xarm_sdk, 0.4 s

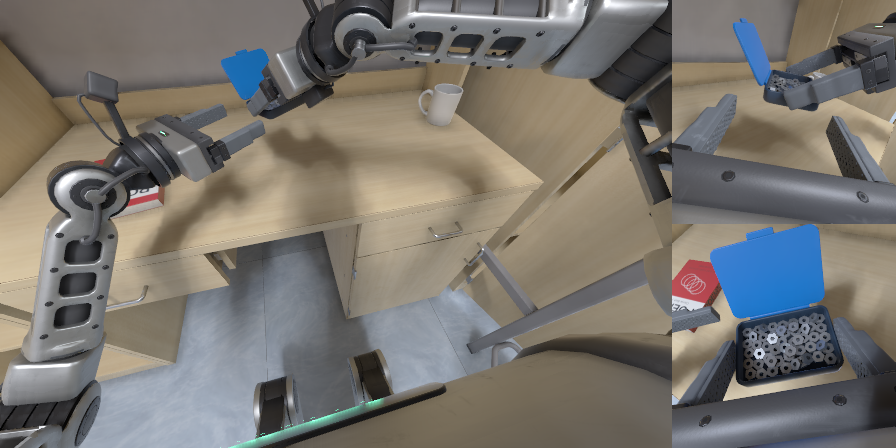R 551 -19 185, 65 49 -58, 62 -79 2, 92. L 507 53 172, 64 -77 0, -77 -64 0, 88. Camera 114 -18 347, 62 -15 -77, -24 -97 0
right.set_servo_cartesian([550.9, -19.2, 184.7, 177.6, -54.5, 40.0])
right.set_gripper_position(710)
left.set_servo_cartesian([507.3, 53.4, 172.0, -51.8, -89.7, -178.3])
left.set_gripper_position(679)

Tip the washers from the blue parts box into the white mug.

right.set_servo_cartesian([576.0, -117.3, 175.0, 170.7, -50.8, 36.3])
right.set_gripper_position(630)
left.set_servo_cartesian([483.0, 80.9, 171.6, -42.4, -89.6, -187.8])
